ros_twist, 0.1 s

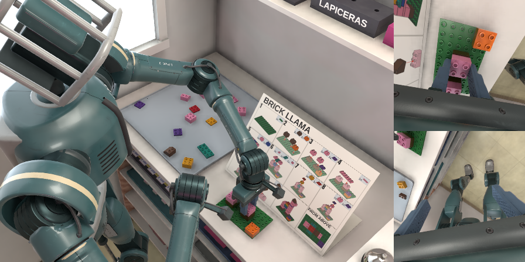R 298 -77 214, -7 26 -96, -5 -96 -26, 110. L 470 79 52, 0 0 -100, -71 -70 0, 30. Base. Camera 347 -661 1120, -3 70 -71, 100 3 -1

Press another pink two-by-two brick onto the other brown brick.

right_twist: {linear: {x: 0.000, y: 0.000, z: 0.000}, angular: {x: 0.00, y: 0.00, z: 0.00}}
right_gripper: {position: 0.110}
left_twist: {linear: {x: 0.000, y: 0.000, z: -0.020}, angular: {x: 0.00, y: 0.00, z: 0.00}}
left_gripper: {position: 0.000}
cmd_vel: {linear: {x: 0.000, y: 0.000}, angular: {z: 0.00}}
